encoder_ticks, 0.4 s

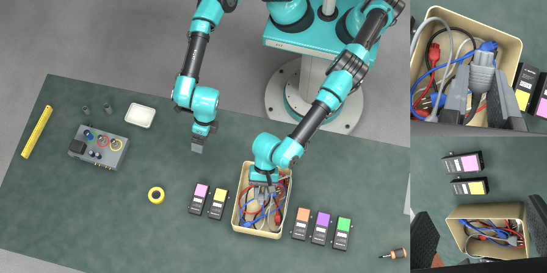R joints 0 38 62 154 -61 96, 773 -263 271, 34 -7 -94, -94 -1 -34, 94. L joints -17 64 38 142 -51 45, 884 -23 193, 61 4 -79, 25 -96 14, 22. Camera 1394 164 2053, -33 -22 -92, -32 94 -11
2050,2485,2752,3797,1359,3136,94,1854,2777,2478,3664,1472,2555,22

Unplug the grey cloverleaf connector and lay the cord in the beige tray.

2050,2485,2753,3797,1359,3136,94,1834,2812,2319,3707,1465,2490,0
